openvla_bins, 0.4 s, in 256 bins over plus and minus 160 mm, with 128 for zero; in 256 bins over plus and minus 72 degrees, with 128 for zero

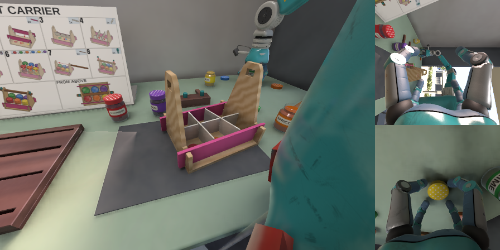R 268 -184 536, 1 80 60, 100 -5 6, 55, tips 0 -34 123, 34 0 123, 0 34 123, -34 0 123. L -221 -107 86, 51 -52 68, -61 -78 -14, 91, tips 0 52 123, 52 0 123, 0 -52 123, -53 0 123. Base. Head -49 38. Camera 183, 0 -79 -61

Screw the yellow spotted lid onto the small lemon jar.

128 131 131 128 128 128 78 128 134 128 124 128 128 128 123 128 133 128 128 128 128 128 128 128 128 185 128 128 128 128 128 128 128 128 128 128 128 128 128 128 128 128 128
